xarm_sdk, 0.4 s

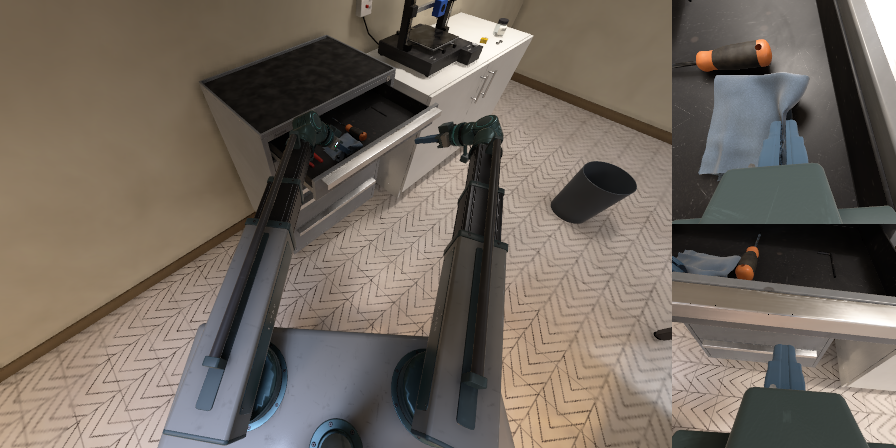R 807 -246 65, 56 57 -60, 72 -70 1, 0. L 784 13 29, 48 -46 -75, -70 -71 -1, 3. Camera 33 4 658, 56 3 -83, 6 -100 0
right.set_servo_cartesian([806.8, -245.8, 65.0, 179.1, -53.4, 46.5])
right.set_gripper_position(0)
left.set_servo_cartesian([784.5, 12.6, 28.8, -179.1, -41.5, -45.1])
left.set_gripper_position(37)

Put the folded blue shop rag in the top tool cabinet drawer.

right.set_servo_cartesian([806.8, -245.8, 64.7, 179.1, -53.5, 46.5])
left.set_servo_cartesian([775.9, 4.2, 30.4, -179.6, -41.8, -44.8])
left.set_gripper_position(0)
